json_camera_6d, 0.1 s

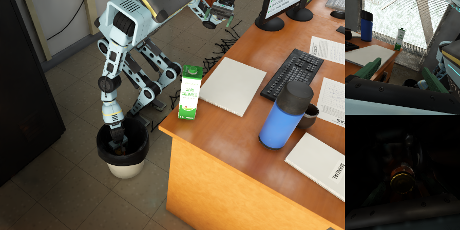R -341 234 1728, -7 66 75, -74 47 -48, 94. L 225 -480 1358, -37 73 -58, -92 -35 15, 110. Camera 1573, 5 -66 -75
{"right": {"position": [-0.341, 0.234, 1.728], "rotation": [0.673, 0.588, -0.449, -0.736, 0.474, -0.483], "gripper": 0.094}, "left": {"position": [0.225, -0.480, 1.358], "rotation": [0.092, -0.588, -0.804, -0.924, -0.352, 0.151], "gripper": 0.110}}

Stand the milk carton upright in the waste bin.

{"right": {"position": [-0.341, 0.231, 1.726], "rotation": [0.673, 0.588, -0.448, -0.736, 0.474, -0.483], "gripper": 0.094}, "left": {"position": [0.225, -0.480, 1.358], "rotation": [0.093, -0.588, -0.804, -0.924, -0.352, 0.151], "gripper": 0.110}}
